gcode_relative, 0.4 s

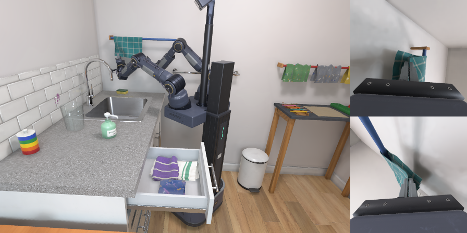R 646 33 1259, 84 8 53, 49 -52 -70, 2. L 795 170 1262, 68 -27 68, -49 52 70, 2. Base. Camera -816 1123 1451, 63 -67 -39, -72 -69 3

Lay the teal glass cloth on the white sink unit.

T1 G91 G1 X-55.3 Y10.8 Z23.8 A6.6 B6.3 C0.4 S3.7
T2 G91 G1 X-55.7 Y12.5 Z22.4 A6.7 B6.2 C0.6 S3.2
